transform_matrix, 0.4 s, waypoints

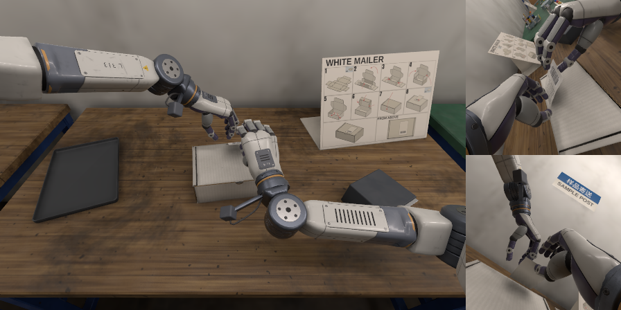R 556 -23 179, 87 23 -43, 41 13 90, 24, tips 15 27 125, 21 66 125, 4 66 125, -13 66 121, -27 69 109. L 619 31 141, 5 -10 -99, -18 98 -11, 22, tips 15 -28 124, 21 -65 126, 4 -65 125, -13 -66 121, -27 -68 110. Base. Head 0 45. Camera 131 0 548, 71 0 -71, 0 -100 0
right matrix: -0.265 0.415 0.870 0.556 0.964 0.132 0.231 -0.023 -0.019 0.900 -0.435 0.179; gripper: 0.024; thumb: 0.015 0.027 0.125; index: 0.021 0.066 0.125; middle: 0.004 0.066 0.125; ring: -0.013 0.066 0.121; little: -0.027 0.069 0.109
left matrix: -0.982 -0.182 0.049 0.619 -0.186 0.978 -0.099 0.031 -0.030 -0.107 -0.994 0.141; gripper: 0.022; thumb: 0.015 -0.028 0.124; index: 0.021 -0.065 0.126; middle: 0.004 -0.065 0.125; ring: -0.013 -0.066 0.121; little: -0.027 -0.068 0.110
base: 0.000 0.000 0.000
head: 0.000 0.785

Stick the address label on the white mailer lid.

right matrix: -0.268 0.415 0.869 0.541 0.963 0.133 0.234 -0.023 -0.018 0.900 -0.435 0.154; gripper: 0.023; thumb: 0.016 0.028 0.124; ring: -0.013 0.067 0.121; little: -0.027 0.068 0.109
left matrix: -0.982 -0.181 0.049 0.614 -0.186 0.978 -0.099 0.006 -0.030 -0.106 -0.994 0.131; index: 0.021 -0.066 0.125; middle: 0.004 -0.066 0.125; little: -0.027 -0.069 0.110
base: 0.000 -0.001 0.000
